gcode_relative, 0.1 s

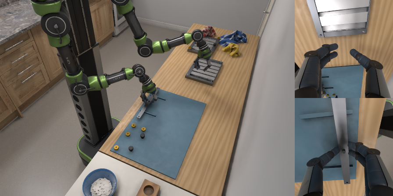R 373 85 896, 0 -1 -100, -99 -17 1, 19, tips 0 -19 145, 12 17 147, -12 17 146. L 541 476 997, 0 -1 -100, 100 -4 0, 30, tips 0 24 145, 12 -23 146, -12 -23 147. Base. Camera 956 -752 1904, -42 59 -69, 82 58 0

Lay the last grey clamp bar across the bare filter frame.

T1 G91 G1 X8.0 Y-6.2 Z10.8 A0.0 B0.0 C-1.0 S3.6
T2 G91 G1 X0.0 Y0.0 Z0.0 A0.0 B0.0 C0.0 S29.8
